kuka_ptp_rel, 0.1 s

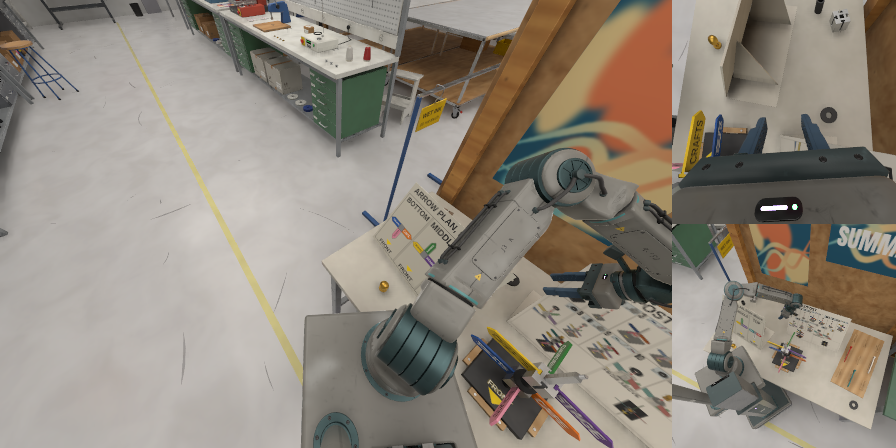R joints 43 60 -67 96 67 97 14, 205 -465 243, 40 33 -86, 63 -78 -1, 49. Torso joints 590. Base. Camera -2 146 833, 60 -3 -80, -6 -100 0

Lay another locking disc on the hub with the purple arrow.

PTP_REL {A1 -1.43, A2 -0.55, A3 -0.36, A4 2.18, A5 3.71, A6 -1.55, A7 5.50}
